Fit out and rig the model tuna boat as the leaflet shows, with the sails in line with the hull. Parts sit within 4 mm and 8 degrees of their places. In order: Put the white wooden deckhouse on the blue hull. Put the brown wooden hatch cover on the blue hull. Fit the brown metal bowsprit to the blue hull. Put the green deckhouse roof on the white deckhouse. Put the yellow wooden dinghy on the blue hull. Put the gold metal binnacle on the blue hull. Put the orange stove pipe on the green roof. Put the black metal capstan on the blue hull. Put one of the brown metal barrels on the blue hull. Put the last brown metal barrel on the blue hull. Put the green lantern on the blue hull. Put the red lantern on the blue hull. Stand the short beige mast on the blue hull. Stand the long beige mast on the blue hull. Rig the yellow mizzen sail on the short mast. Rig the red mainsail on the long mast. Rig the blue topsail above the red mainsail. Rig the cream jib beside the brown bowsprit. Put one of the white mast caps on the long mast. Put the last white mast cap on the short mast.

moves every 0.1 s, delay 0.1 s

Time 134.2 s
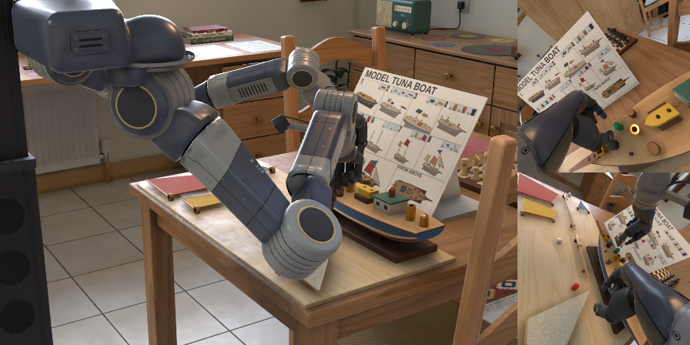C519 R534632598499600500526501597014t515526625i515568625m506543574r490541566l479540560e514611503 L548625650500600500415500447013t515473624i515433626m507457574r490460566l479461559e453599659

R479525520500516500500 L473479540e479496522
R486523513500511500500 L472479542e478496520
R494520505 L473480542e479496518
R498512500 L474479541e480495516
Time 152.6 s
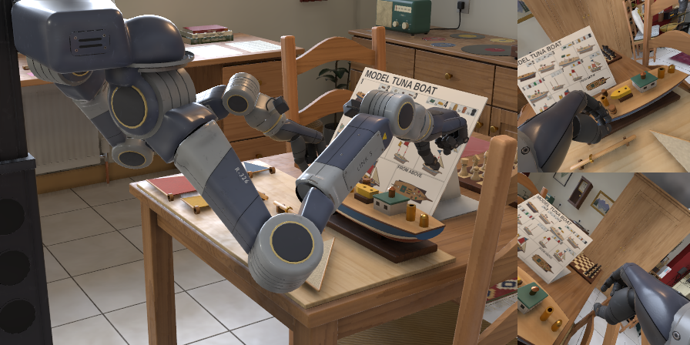C519 R582604581534587537560450563013t515527624i515567625m506543574r490541566l478539560e508610491 L528632630522596482414510450002t515462624i524444625m506445625r490460565l479461559e429620657

L486517508511497508500t500504500i500497500m500496500
L486518508511498508500t500507500i500494500m500493500
L487519508511498507500t500504500m500496500e500499502
L491520506507499505500t500504500i500496500m500496500e498500501
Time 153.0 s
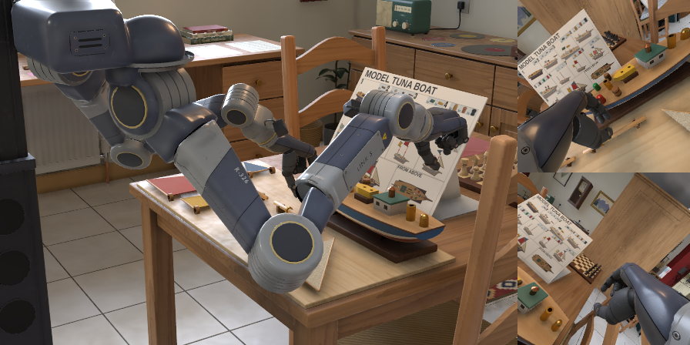C519 R582604581534587537560450563013t515527624i515567625m506543574r490541566l478539560e508610491 L522640634511599499415509449016t515469624i524438625m506437625r490460566l479461559e429620657

L496518503503499502500
L499511501t500501500m500499500
L499504500
hold
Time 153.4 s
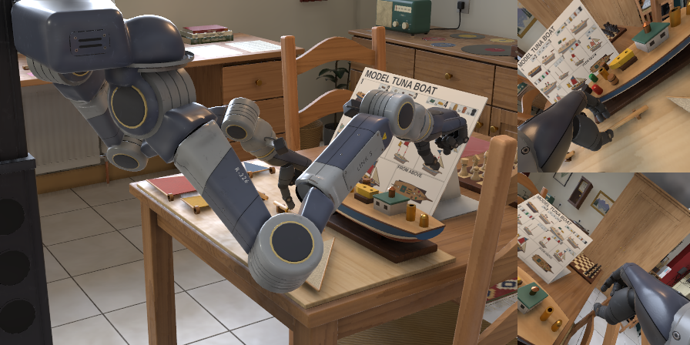C519 R582604581534587536560450563013t515527624i515567625m506543574r490541566l478539560e508610491 L520646636508600504415509448021t515471624i524435625m506435625r490460566l479461559e428621657

hold
L500504500500501500500
L501509500i500499500
L500511501t500495499i500501500m500502499
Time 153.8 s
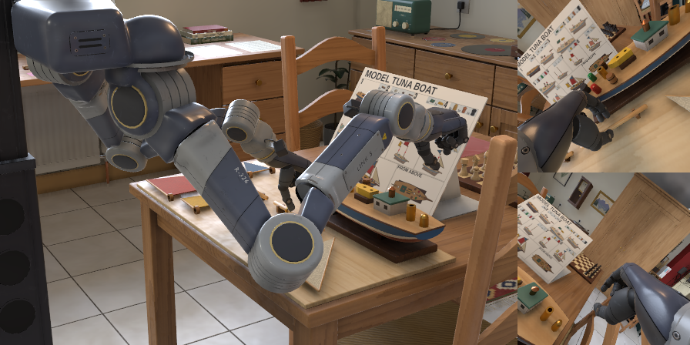C519 R582604581534587537560450563013t515527624i515567625m506543574r490541566l478539560e508610491 L521648635508600504415509449021t515471624i524435625m506435625r490460566l479461559e427621656

L500510501t500497500i500503500m500503500
L500510501501500500500t500498500i500501500m500501500
L500510500t500494498i499503499m500503499r500500498l500500499
L499506500500500500500t500499500i500501500m500501500r500500501l500500501
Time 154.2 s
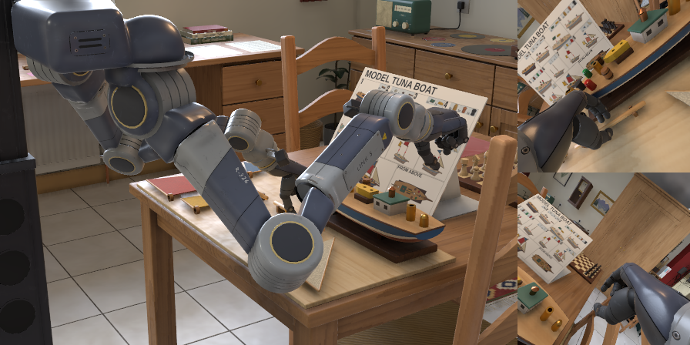C519 R582604581534587536560450563013t515527624i515567625m506543574r490541566l478539560e508610491 L521653636507600505415509449016t515468624i524437625m506437625r490460566l479461559e426623655

L499502500t500495499i500503499m500503499r500500499l500500499
Lt501492498i500505499m500504499r500500497l500500497
Lt500502500i500499500m500500501r500500501l500500501
Lt500499500i500500501m500501500r500500501l500500501
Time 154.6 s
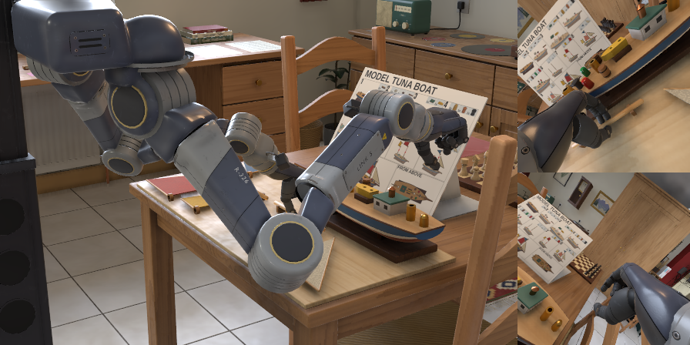C519 R582604581534587537560450563013t515527624i515567625m506543574r490541566l478539560e508610491 L521654636507600505415509449007t515463623i523441624m506441624r490460563l479461557e426623655

Lt501494499i499502500m500503499r500499498l500499499
Lt501490497i499505499m500505498r500500497l501500497
Lt501491497r500500497l501499497
Lt501490497i500505499m499505498r500500497l501499498
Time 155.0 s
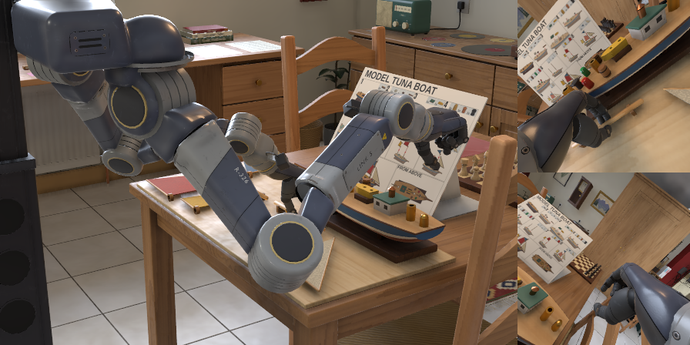C519 R582604581534587537560450563013t515527624i515567625m506543574r490541566l478539560e508610491 L521654636507600505415509449006t516462623i523441625m507441624r490460562l479461557e426623655

Ll500500498
Lr500500497l500500498
Lm500506498l500500498
Lt501489496i499505498r500499497l500499498
Ll500499498
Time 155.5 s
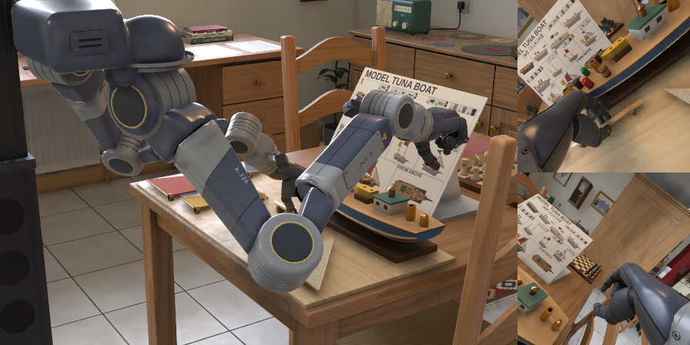C519 R582604581534587537560450563013t515527624i515567625m506543574r490541566l478539560e508610491 L521654636507600505415509449005t516462623i524442625m506442624r490460559l479460553e426623655

hold
L499499500r499499499l500499499
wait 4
Lt500494498i500502499m500503499
Lt500501500i500501500m500501500
Lt500502500i500499500m500499500
L499499500t500502500i500498500m500497500
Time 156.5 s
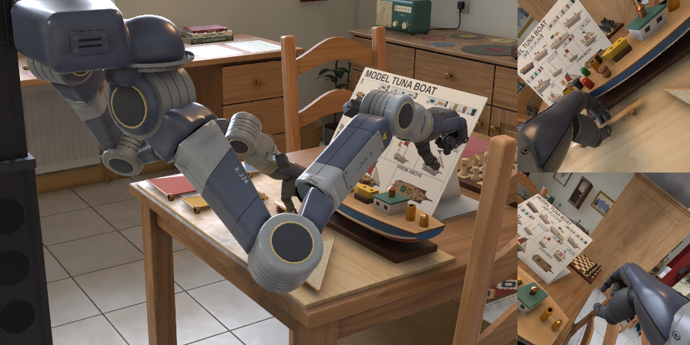C519 R582604581534587537560450563013t515527624i515567625m506543574r490541566l478539560e508610491 L521654636507600505415509449007t515463623i524442625m506442625r490458556l478458551e426623655

hold
hold
Lt500501500i500499500m500499500r500500502l500501501
L499501501t500503500i500498500m500499500l501502505
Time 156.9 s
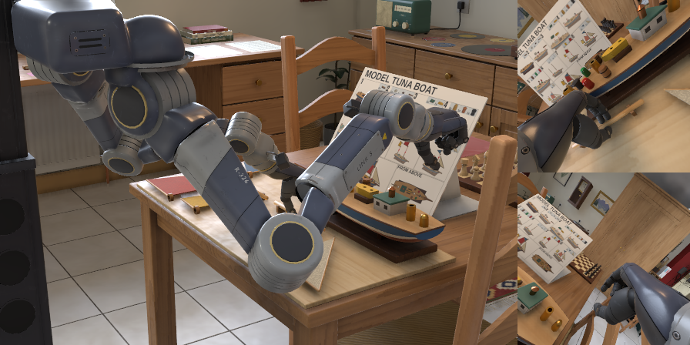C519 R582604581534587537560450563013t515527624i515567625m506543574r490541566l478539560e508610491 L521654636507600505415509449011t515465623i524440625m506439625r490458556l478458551e426623655

L499502501t500499501i500503500m500504500r500502509l501503508
Li500503501
hold
Lt500496500i500504500m500504500
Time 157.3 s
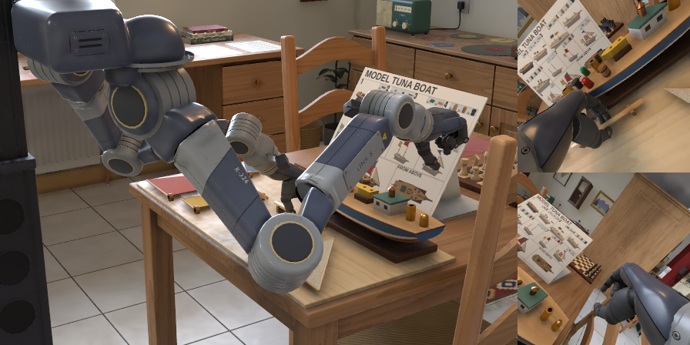C519 R582604581534587536560450563013t515527624i515567625m506543574r490541566l478539560e508610491 L521654636507600505415509449009t515465624i524441625m507442625r490460564l479461559e426623655

Lt500501500i500506500m500499500
Lt500499500i500501500m499500500
Lt500493497i499503498m499503498r500499499l500499499
Lt501485495i498505497m500506497r500500497l501500498
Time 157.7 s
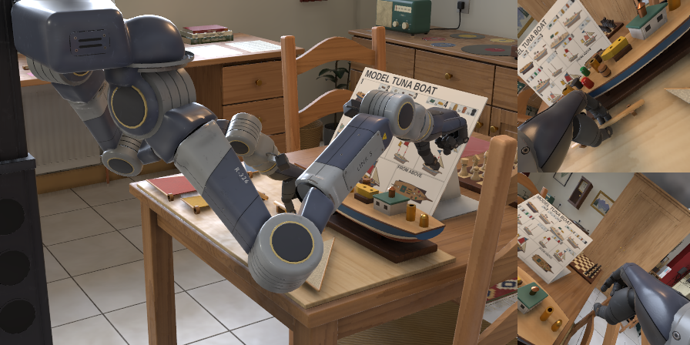C519 R582604581534587536560450563013t515527624i515567625m506543574r490541566l478539560e508610491 L521654636507600505415509449008t515466625i524444626m506442625r490460566l479461560e426623655

Lt502482494i498508497m500508497l501500497
Lt502485495r500500497l501500497
Li499508497r500500497
Lt501492497i499506498r500500497l501500498
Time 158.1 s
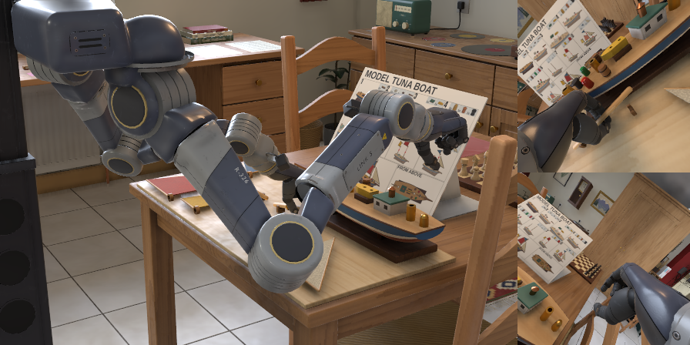C519 R582604581534587537560450563013t515527624i515567625m506543574r490541566l478539560e508610491 L521654636507600505415509449000t516455622i523446624m506448623r490460562l479461557e426623655

Lt499505503i501500501m500499502r500500505l500500504
Lt499503503i501502501m500501502
Lt499501502i501503501m500502502
Lt500510500i500491500m500490500
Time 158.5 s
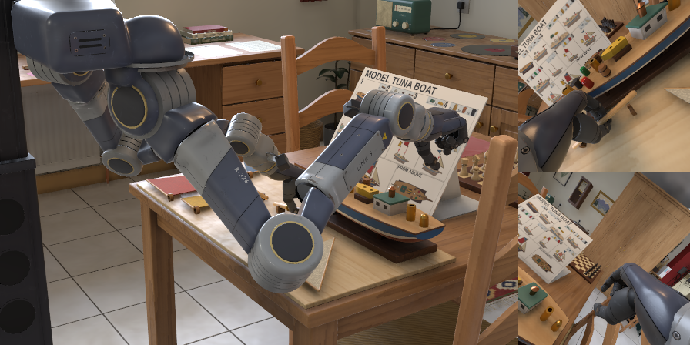C519 R582604581534587537560450563013t515527624i515567625m506543574r490541566l478539560e508610491 L521654636507600505415509449000t515458624i524447625m506447625r490460565l479461559e426623655

Lt500511500i500488500
Lt500510500i500488500m500491500
Lt500504500i500496500
Li500501499
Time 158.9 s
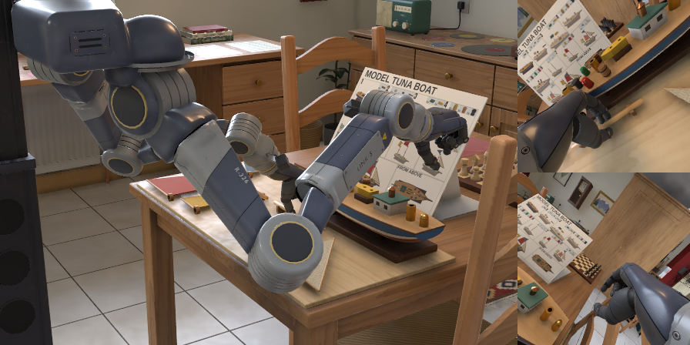C519 R582604581534587537560450563013t515527624i515567625m506543574r490541566l478539560e508610491 L521654636507600505415509449016t515469625i524437626m506438625r490460566l479461560e426623655

Lt500499500
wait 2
L499499500
L499498500t500495500i500503500m500504500
Li500504500m500505500
Lt500495500i500504500m500505500
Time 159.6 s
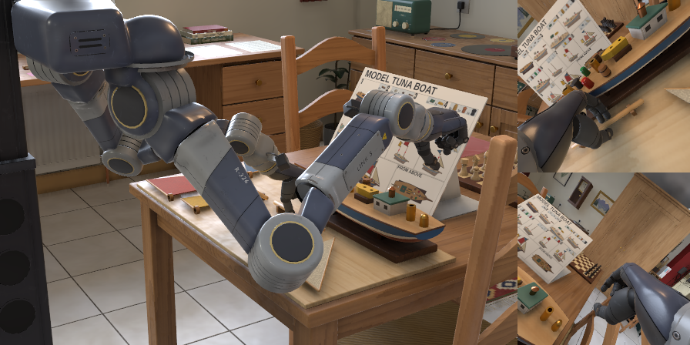C519 R582604581534587537560450563013t515527624i515567625m506543574r490541566l478539560e508610491 L521654636507600505415509449014t515468625i524438625m506438625r490460566l479461560e426623655

Lt500495500i500504500m500505500
Lt500499500i500504501m500501500
Lt500497499i499500500m500502499
Lt501493498i499502499m500503498r500500499l500500499
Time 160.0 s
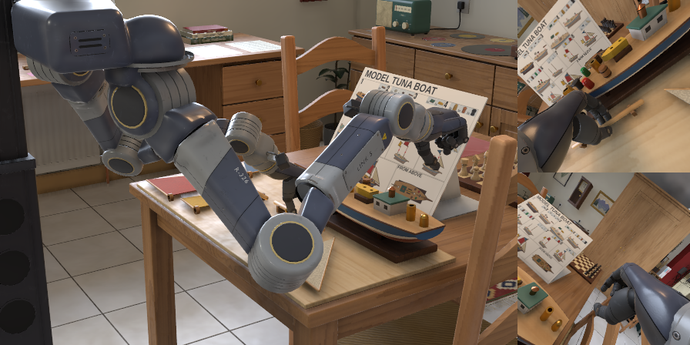C519 R582604581534587537560450563013t515527624i515567625m506543574r490541566l478539560e508610491 L521654636507600505415509449007t515465625i524442626m506443626r490460566l479461560e426623655

Lt501488496i499503498m500505497r500500497l500500497
Lt501487495i499505498m500506497l501500497
Lt501488496r500500497
L499499500t501488496i499505498m499507497r500500497l501499497
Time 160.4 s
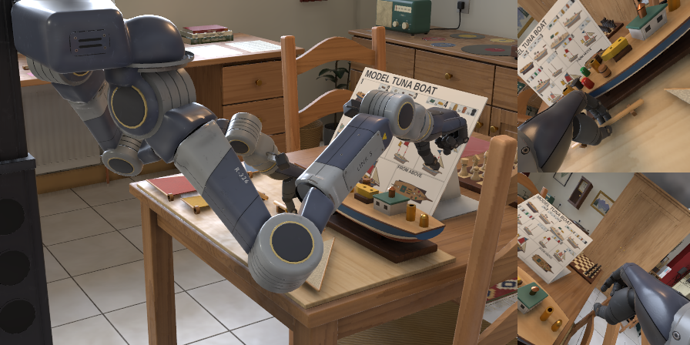C519 R582604581534587537560450563013t515527624i515567625m506543574r490541566l478539560e508610491 L521654636507600505415509449005t515463624i524442625m507443625r490460564l479461557e426623655

hold
Lr500500497l500500498
Lr500499497l500500498
L499498500
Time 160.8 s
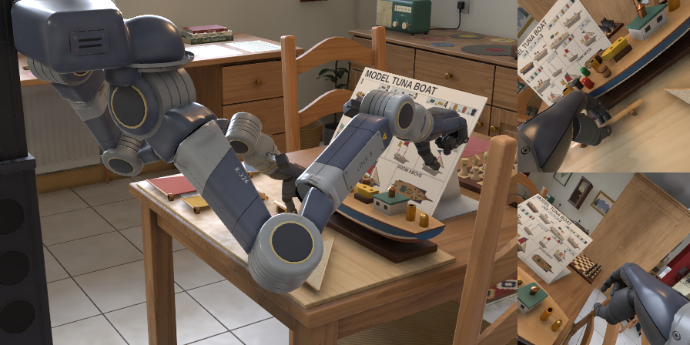C519 R582604581534587536560450563013t515527624i515567625m506543574r490541566l478539560e508610491 L521654636507600505415509449005t515463624i524443625m506443625r490460561l479460555e426623655

L499497500r500499497l500499498
L499495500
L499495500
L499494500r500499499l500499499
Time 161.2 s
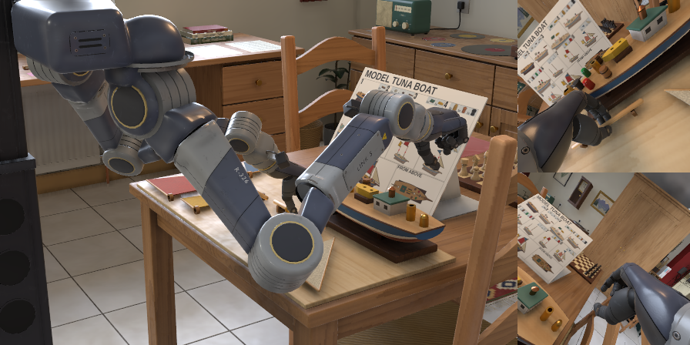C519 R582604581534587537560450563013t515527624i515567625m506543574r490541566l478539560e508610491 L521653636507600505415509449005t515463624i524443625m506443625r490459557l479459552e426623655

L499494500
L499495500
Lm500506498r499499499
hold
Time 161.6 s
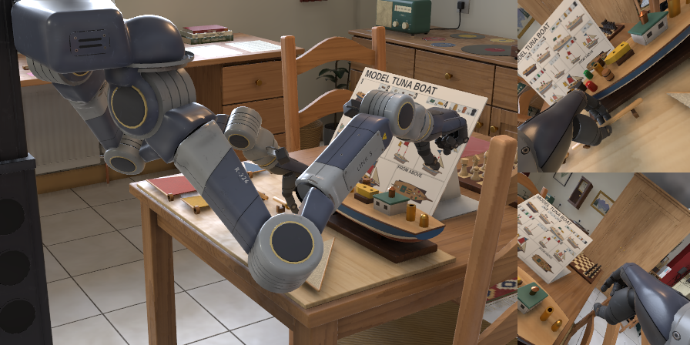C519 R582604581534587537560450563013t515527624i515567625m506543574r490541566l478539560e508610491 L521651636507600505415509449005t515463624i524442625m506443625r490458556l478458551e427622655

hold
L499497500
L499494500e503496504
L499487500e505494506
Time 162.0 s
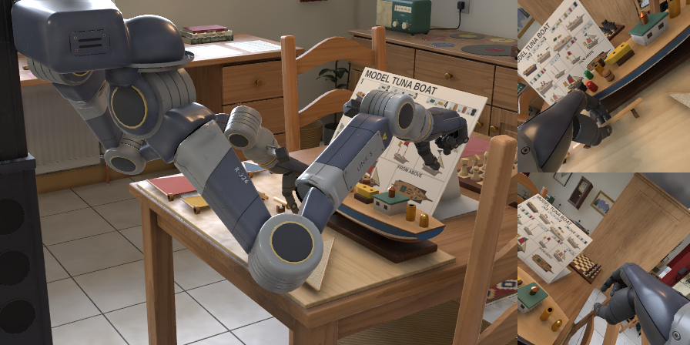C519 R582604581534587537560450563013t515527624i515567625m506543574r490541566l478539560e508610491 L521650636507600505415509449005t515463624i524442625m506443626r490458556l478458551e427622655

L500481499499500499500e507493506
L504475496496501498500
L509471493492502497500
L515466490488503496500
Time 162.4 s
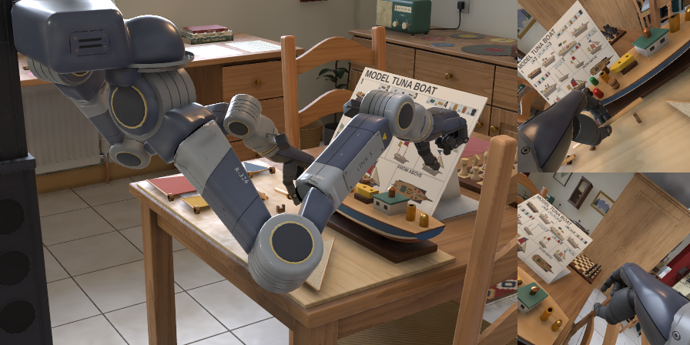C519 R582604581534587536560450563013t515527624i515567625m506543574r490541566l478539560e508610491 L522643635509600502414509449005t515463624i524442625m506443626r489458556l478458551e430619658

L519463486485503494500
L520461485483503493500
L520461486483503493500e516487503
L521461486483504493500e516486503
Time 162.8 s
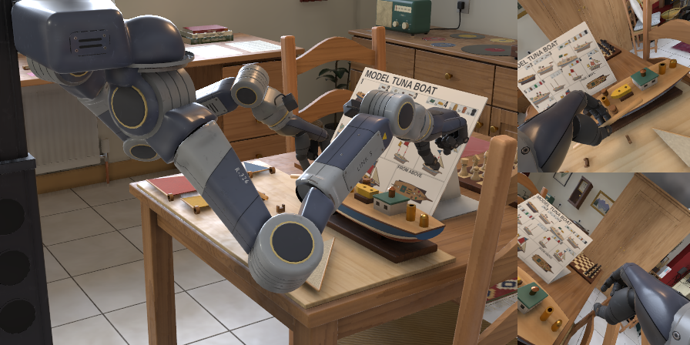C519 R582604581534587536560450563013t515527624i515567625m506543574r490541566l478539560e508610491 L531627628516597481413505451005t515463624i524442625m506443626r489458556l478458551e437615658

L521463485483503493500e515489500
L520467485483503493500
L520471486484503493500
L519477487484503493500
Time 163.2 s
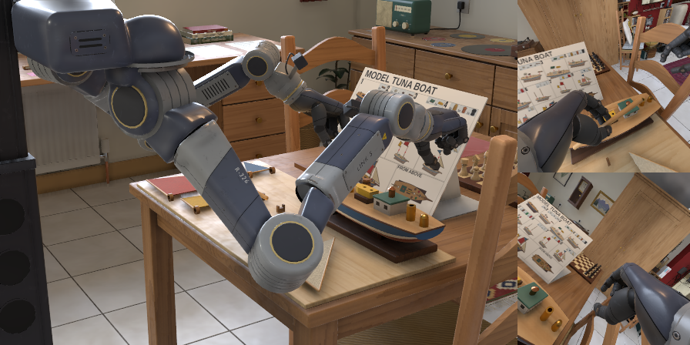C519 R582604581534587536560450563013t515527624i515567625m506543574r490541566l478539560e508610491 L540611621523587456411501455005t515463624i524442625m506443626r489458556l478458551e443610658

L518482487483503492500
L518487487483504492500
L518491487483503493500
L518494487483503493500
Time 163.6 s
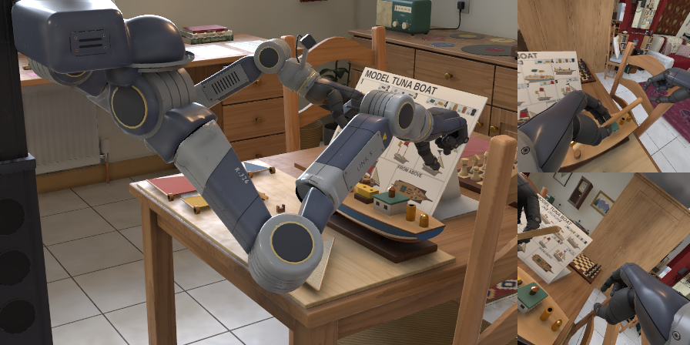C519 R582604581534587536560450563013t515527624i515567625m506543574r490541566l478539560e508610491 L550602614529570435408500460005t515463624i524442625m506443626r489458556l478458551e447610655

L517496487484503493500
L517498487484503493500
L517500487483503493500
L517501488483503493500
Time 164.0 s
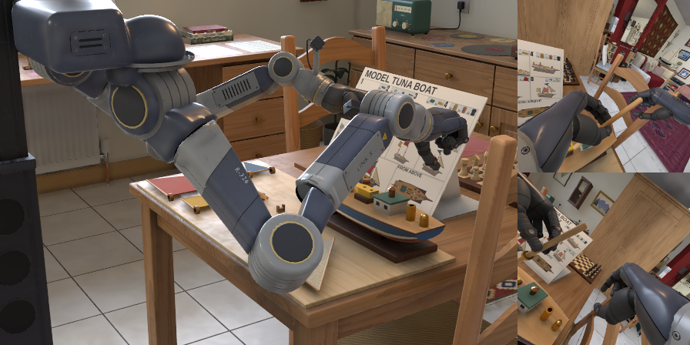C519 R582604581534587536560450563013t515527624i515567625m506543574r490541566l478539560e508610491 L558600607531549418406500465005t515463624i524442625m506443626r489458556l478458551e449613650

L517502487483503493500
L517502487484503493500t500489497m499507497r500499500
L517503487484503493500
L516504488484503493500
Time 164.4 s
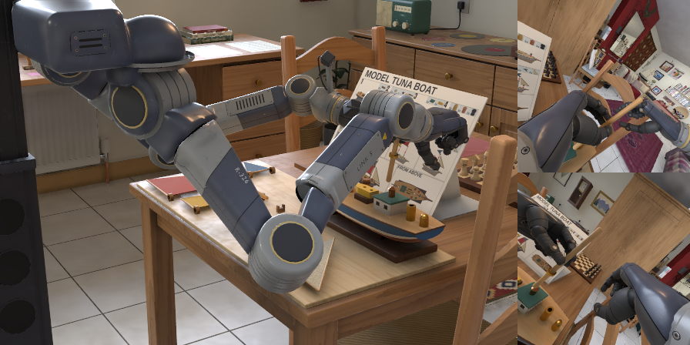C519 R582604581534587536560450563013t515527624i515567625m506543574r490541566l478539560e508610491 L566600601530524408405501470005t515463624i524443625m506443626r490457556l478458551e452615642

L514507488485502494500
L508512492491501496500
L502515497
L499510500499500500500
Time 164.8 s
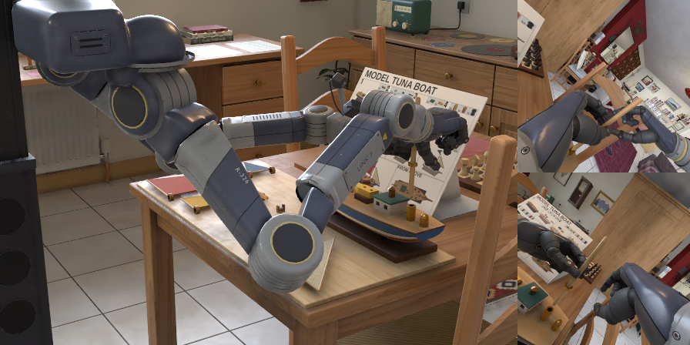C519 R582604581534587536560450563013t515527624i515567625m506543574r490541566l478539560e508610491 L573603596527503404404503473005t515463625i524443625m506443626r490457556l478458551e456615633

hold
hold
hold
L499502502502499499500
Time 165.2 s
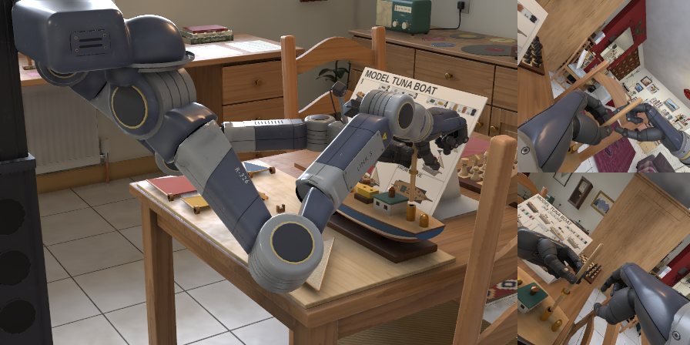C519 R582604581534587536560450563013t515527624i515567625m506543574r490541566l478539560e508610491 L573606596527502404404502473005t515463625i524443625m506443626r490457556l478458551e456615632

L499504504
L498503503502500499500
L498500501
hold
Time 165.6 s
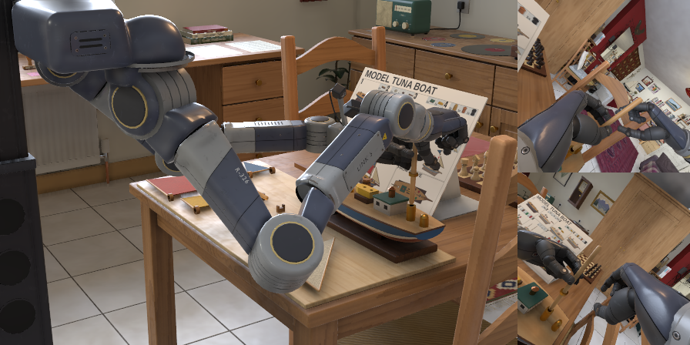C519 R582604581534587537560450563013t515527624i515567625m506543574r490541566l478539560e508610491 L573607597528504404404504472005t515463625i524443625m506443626r490457556l478458551e456615632

hold
hold
L498501500
L498503500499500500500
L499505500
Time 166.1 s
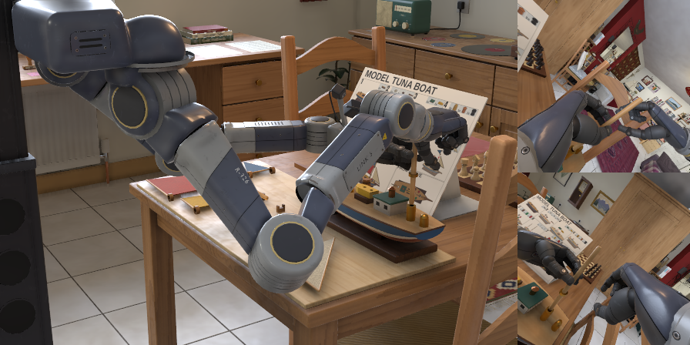C519 R582604581534587537560450563013t515527624i515567625m506543574r490541566l478539560e508610491 L573608597528504404404504472005t515463625i524443625m506443626r490457556l478458551e456615632

L499504501
L498503501
L498503500
L498502500
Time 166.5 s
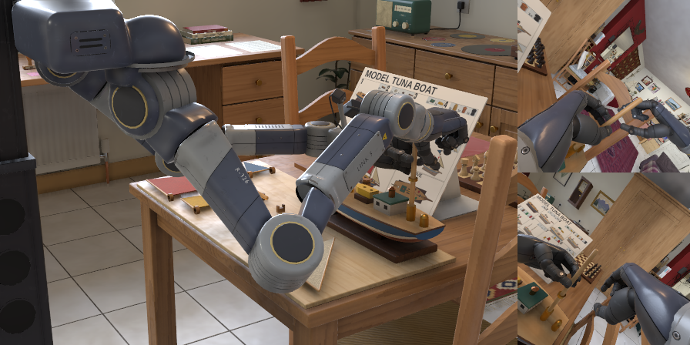C519 R582604581534587537560450563013t515527624i515567625m506543574r490541566l478539560e508610491 L573610597528503404404504472005t515463625i524443625m506443626r490457556l478458551e456615631

hold
hold
hold
L499503500
L499506500
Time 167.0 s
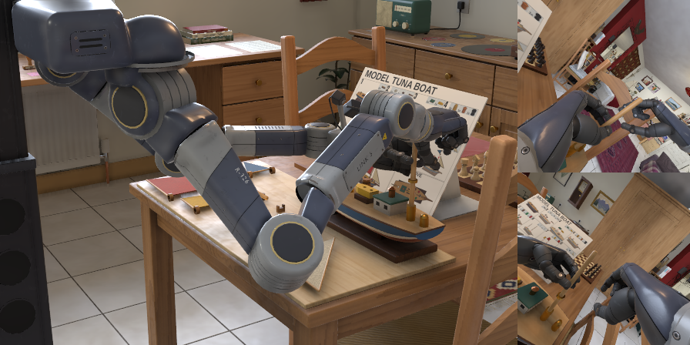C519 R582604581534587537560450563013t515527624i515567625m506543574r490541566l478539560e508610491 L573610597528503404404504472005t515463625i524443625m506443626r490457556l478458551e456616631

L498507500
L498507500
L498507500
L498506500
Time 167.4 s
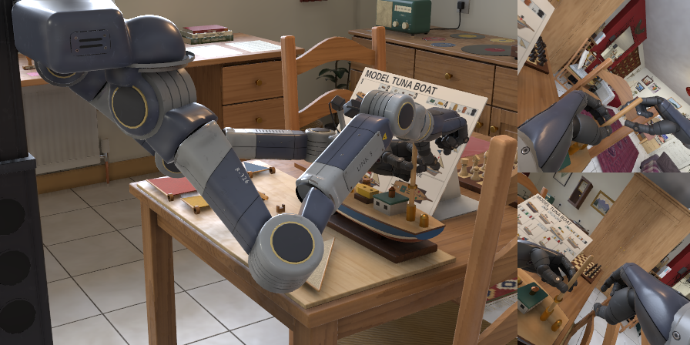C519 R582604581534587537560450563013t515527624i515567625m506543574r490541566l478539560e508610491 L573614597528503404404504472005t515463625i524443625m506443626r490457556l478458551e456616630

L498504500
hold
L499499501
hold
Lt499491497i500503499m500505498
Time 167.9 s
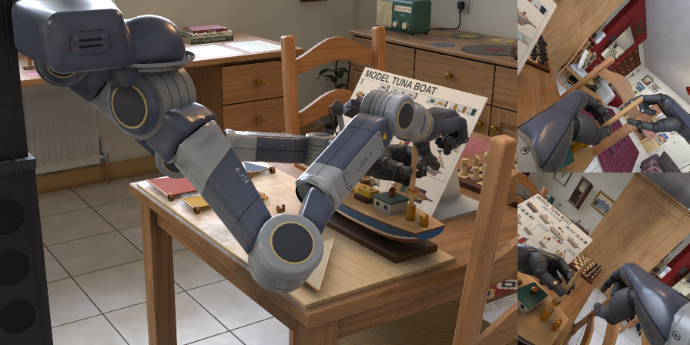C519 R582604581534587537560450563013t515527624i515567625m506543574r490541566l478539560e508610491 L573616597528503404404504473005t515463625i524443625m506443626r490457556l478458551e456616630

Lt500497499i500501499m500502499
Lt500501500i500499500m500499500
Lt500502500i500498500m500498500
Lt500503500i500497500m500497500
Lt500504500i500496500m500496500
L498499500t500507500i500494501m500493500r500502503l501502502
Lt500505500i500496501r500503504l501503503
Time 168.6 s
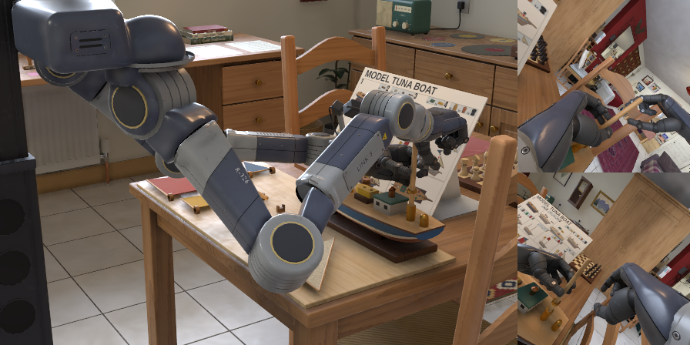C519 R582604581534587537560450563013t515527624i515567625m506543574r490541566l478539560e508610491 L573616597528504404404504472013t515467625i524439625m506440626r490457556l478458551e456616630

Li500498500r500502507l500502505
hold
Lr500501503l501500503
Lr500500502l501500502
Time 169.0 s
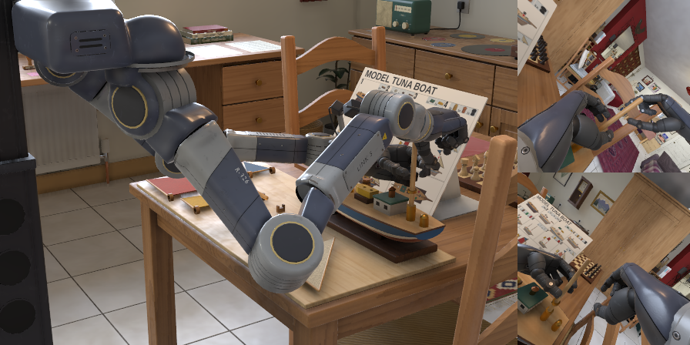C519 R582604581534587537560450563013t515527624i515567625m506543574r490541566l478539560e508610491 L573616597528504404404504472022t515472625i524435625m506434626r490460563l478461556e456616630

Lr500500502
Ll500500502
Lr500500501
Lr500500501
hold
R497500501 L498499501
R487503502498500502500 L497499507e500498507
R475507503496500504500 L495498513
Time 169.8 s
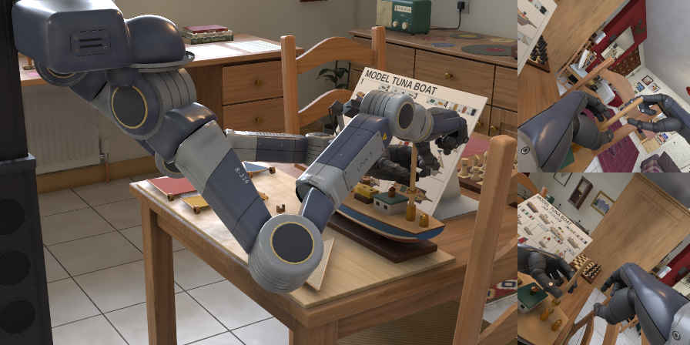C519 R582604581534587537560450563013t515527624i515567625m506543574r490541566l478539560e508611491 L573616597528503404404504472022t515472625i524435625m506434626r490460566l479461559e456616630

R463511504494500505500 L492498519
R455514505492500507500 L489499523501500501500
R451515506491500508500 L483501528505499502500
R449516507491500509500e500502503 L476503531508499504500
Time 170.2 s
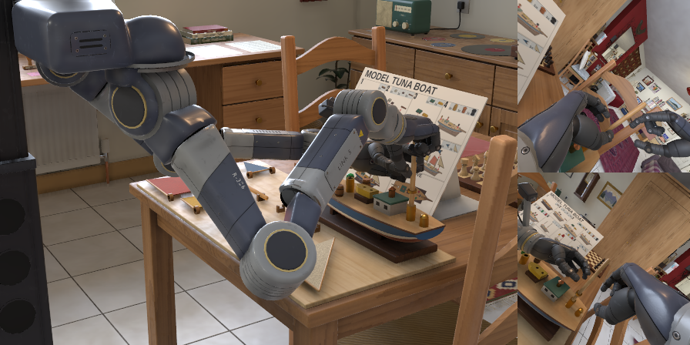C519 R567609583527592529563460566013t515527624i515567625m506543574r490541566l478539560e505614492 L570616605528504404404504472022t515472625i524435625m506434626r490460566l479461559e454616634

R451516506491499508500 L469505534512498506500
R455515505491499507500 L464507537515498507500
R464512505493500506500 L463508538516498507500
R474508503495500505500 L463508537516498507500
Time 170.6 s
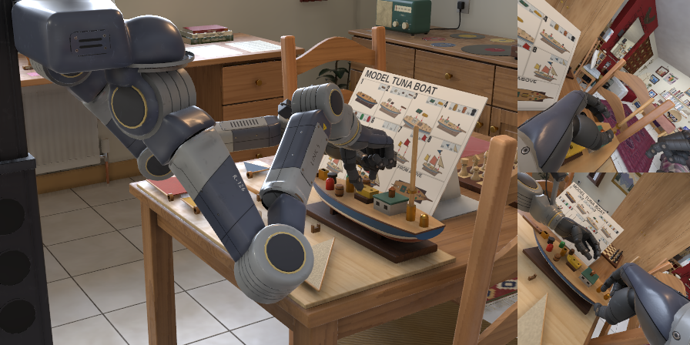C519 R547616585516597517567476571013t515527624i515567625m506543574r490541566l478539560e504615493 L558619620530523407405501469022t515472625i524435625m506434626r490460566l479461559e442622643

R486504501 L463507536516498507500
L463508537516498508500e476502515
L463508537516498508500e478501515
L464508537516498508500e480501512
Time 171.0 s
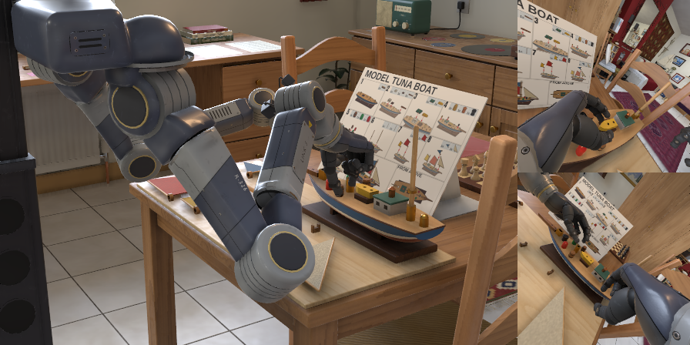C519 R540619585512598513568482571013t515527624i515567625m506543574r490541566l478539560e505616495 L543623636530547417406498465022t515472625i524435625m506434626r490460566l479461559e431624650

L464508536516498507500e482500509
L464508536516498507500e482500508
L463508536516498508500e483500508
L463509536516498508500e484499507
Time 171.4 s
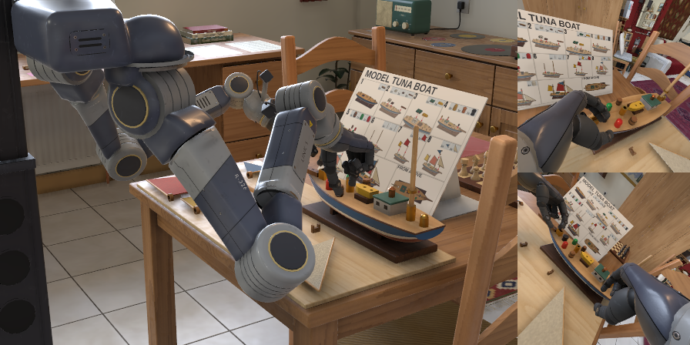C519 R540619585512598513568482572013t515527624i515567625m506543574r490541566l478539560e505616495 L527628653527568432408497460022t515472625i524435625m506434626r490460566l479461559e422625653

L464509536516498508500e484499506
L465509536516498508500
L465509536516498508500
L465509535516498508500
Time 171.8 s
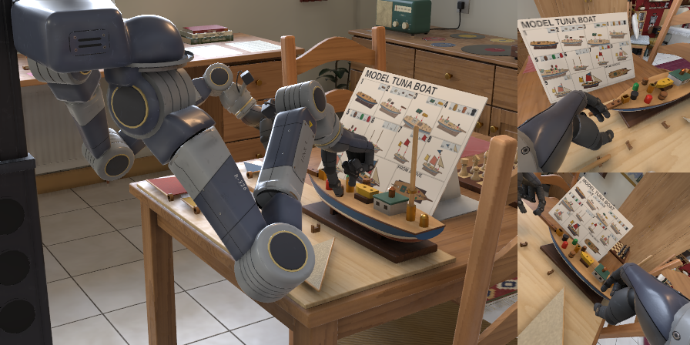C519 R540619585512598513568482572013t515527624i515567625m506543574r490541566l478539560e505616495 L511633670520585452410496456022t515472625i524435625m506434626r490460566l479461559e414625655

L464509535516498508500
L464509535516497508500
L465510535516497507500e483501499
L465510535516498507500
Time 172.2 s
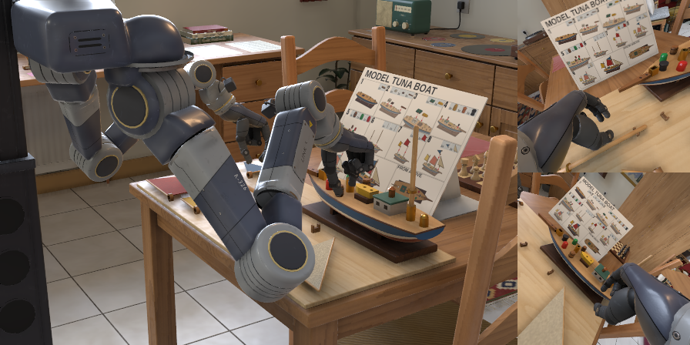C519 R540619585512598513568482572013t515527624i515567625m506543574r490541566l478539560e505616495 L495637687511596475413497451022t515472625i524435625m506434626r490460566l479461559e408626655

L467510533515498507500
L472510528513498507500
L482514517509498504500
L493516506504499502500
